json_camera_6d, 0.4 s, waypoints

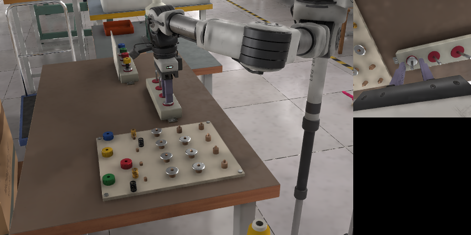R -26 -64 1166, 5 89 46, -23 -44 87, 36. Base. Camera 527, -4 -89 -46
{"arm": {"position": [-0.026, -0.064, 1.166], "rotation": [-0.972, 0.147, -0.184, -0.231, -0.440, 0.868], "gripper": 0.036}, "base": [0.000, 0.000, 0.000]}

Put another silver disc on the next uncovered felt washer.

{"arm": {"position": [-0.035, -0.087, 1.116], "rotation": [-0.962, 0.164, -0.221, -0.271, -0.432, 0.860], "gripper": 0.036}, "base": [0.000, 0.000, 0.000]}
